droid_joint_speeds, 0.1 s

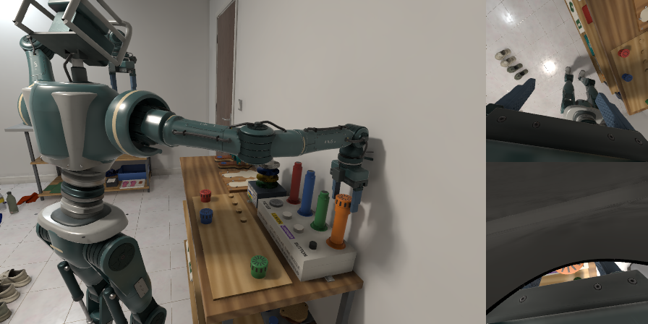R joints 54 85 -50 48 84 -88 9, 323 -748 235, 5 -5 -100, -73 -68 0, 76. L joints -24 134 58 105 135 -99 50, 353 221 504, 0 0 -100, 0 -100 0, 110. Torso joints 492. Base. Camera -439 -755 583, 86 40 -32, 44 -90 5

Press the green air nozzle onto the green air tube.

[0.29, 0.05, 0.19, 0.08, -0.27, -0.39, 0.01, 0.31, 0.00, 0.00, 0.00, 0.00, 0.00, 0.00, 0.00, 0.00, 0.000, 0.000, 0.000, 0.00]
